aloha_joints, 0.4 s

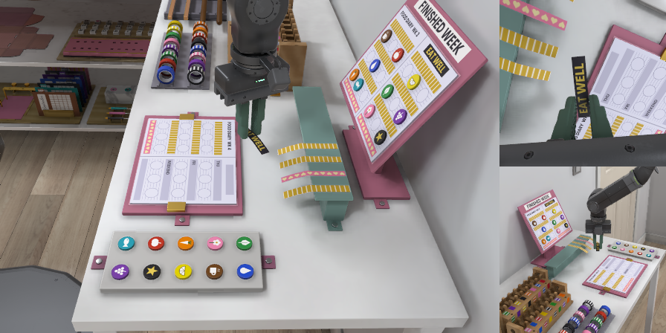R joints -5 49 78 0 54 76, 616 -20 105, 0 0 -100, -95 -31 0, 15. Torso joints 479. Camera 482 -629 564, 17 73 -66, 98 -18 5
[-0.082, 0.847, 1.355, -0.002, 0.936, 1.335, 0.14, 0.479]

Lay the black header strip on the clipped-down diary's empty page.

[-0.077, 0.875, 1.452, -0.003, 0.814, 1.642, 0.09, 0.479]
